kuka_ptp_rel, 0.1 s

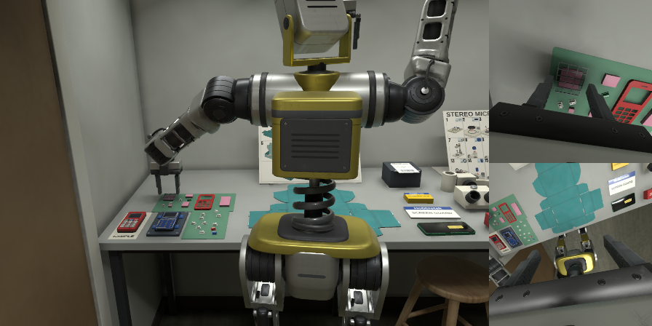R joints 152 16 -111 83 -32 100 -119, 338 -47 554, 0 0 -100, 0 -100 0, 110. L joints 33 48 -18 51 50 -85 -11, 443 543 35, 0 0 -100, 13 -99 0, 58. Torso joints 471. Base. Camera -869 4 589, 94 17 -31, 17 -98 -3

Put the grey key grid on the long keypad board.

L: PTP_REL {A1 0.41, A2 -0.73, A3 -0.28, A4 -1.72, A5 -0.40, A6 1.09, A7 -0.69}
